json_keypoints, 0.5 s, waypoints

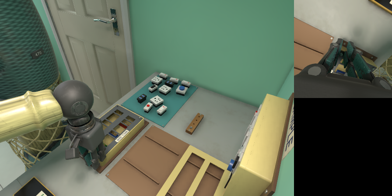R 648 -272 839, 0 -2 -100, -100 7 0, 16. Camera 924 -485 1321, -31 70 -64, 93 37 -4
{"arm": {"points": [647.6, -269.5, 959.0, 665.6, -273.7, 839.1, 630.2, -271.1, 839.0]}}

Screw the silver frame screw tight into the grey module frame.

{"arm": {"points": [654.0, -267.4, 960.8, 671.5, -263.4, 840.8, 638.3, -277.0, 840.8]}}
